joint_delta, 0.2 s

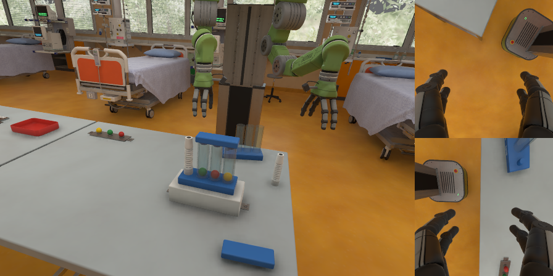R joints -17 -28 84 57 122 147 135, 444 -80 136, 2 3 -100, 100 6 2, 101, tips 18 -59 147, 18 58 147, -18 58 147, -18 -58 147. L joints 29 -38 88 64 119 150 113, 383 362 136, 1 -1 -100, -91 -40 -1, 126, tips 18 74 147, 18 -74 147, -18 -74 147, -18 74 147. Torso joints 774. Base. Camera 1302 171 415, -88 -23 -41, -28 96 5

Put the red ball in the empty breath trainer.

R579561472463524482449486t500505500i500489500m500489500r500511500 L501498501501500500499500 B500500500
